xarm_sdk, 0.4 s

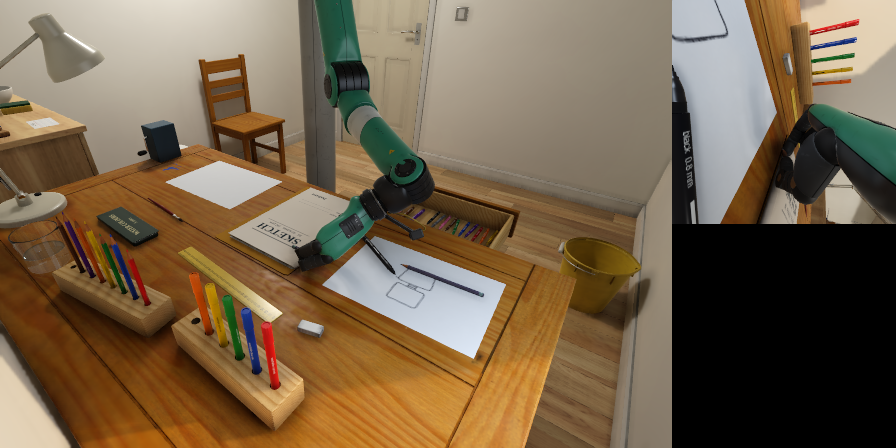R 595 -87 119, -51 -54 -67, 73 -69 0, 0, tips 24 46 132, 27 69 134, 9 54 86. Camera 1203 -103 580, -84 10 -53, 12 99 0
arm.set_servo_cartesian([595.5, -87.1, 119.3, 179.9, 47.9, 46.6])
arm.set_gripper_position(0)
arm.move_thumb(23.8, 45.8, 132.2)
arm.move_index(27.4, 69.0, 134.2)
arm.move_middle(9.0, 54.4, 85.9)

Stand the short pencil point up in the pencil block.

arm.set_servo_cartesian([595.8, -86.6, 123.5, 180.1, 47.4, 46.7])
arm.set_gripper_position(4)
arm.move_thumb(25.5, 54.3, 128.7)
arm.move_index(28.9, 61.6, 131.1)
arm.move_middle(9.1, 54.5, 80.5)
